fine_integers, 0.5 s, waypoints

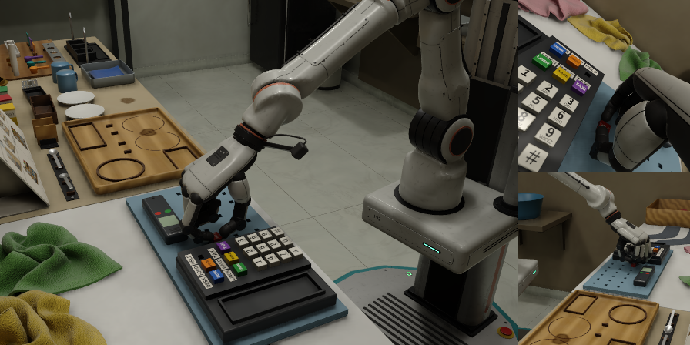R 664 -68 23, 0 0 -100, 98 -20 0, 2, tips 25 49 155, 26 82 156, 9 62 99, -14 57 89, -30 57 80. Camera 1193 679 655, -57 -67 -47, -77 64 2
66367,-6827,2291,24367,19808,39,190,2484,4878,15450,2570,8221,15637,888,6176,9906,-1378,5673,8924,-2979,5656,7983

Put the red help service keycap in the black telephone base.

69126,-4573,8362,24441,19679,82,0,2483,5573,15193,2653,7636,15454,894,6182,9119,-1364,5788,8153,-3024,5863,7371
